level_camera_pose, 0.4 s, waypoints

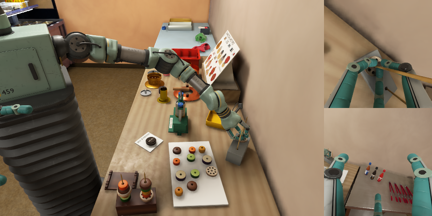R -307 258 275, 98 7 -18, -19 14 -97, 142, tips 0 -82 147, 71 41 147, -71 41 147. L 373 680 732, 63 77 -15, 68 -63 -38, 10, tips 0 16 147, 12 -3 145, -10 -1 144. Base. Camera 764, -1 57 82, 100 2 0
R423565319598507482481514403142t500500500i500500500m500500500 L593670433563577485568437462010t500500500i500500500m500500500 B500500500

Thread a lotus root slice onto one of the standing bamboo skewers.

R424565319598507482481514403142 L592676433561578485569439461048t500500499i508475505m480465508
